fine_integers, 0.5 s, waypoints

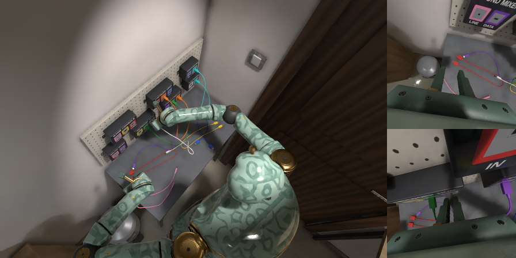R 616 -12 1008, 48 11 -87, 22 -98 0, 9. L 423 256 993, 49 8 -87, 17 -99 1, 30. Base. Camera 103 288 2103, 29 -36 -89, -62 -77 11
61574,-1170,100830,-29643,-3249,-7800,908,42335,25627,99285,-29900,-2584,-7929,2987,0,0,0

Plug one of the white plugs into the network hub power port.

61702,-1207,100767,-29620,-3259,-8014,2006,42632,21759,97756,-30501,434,-8075,1987,44,16,10
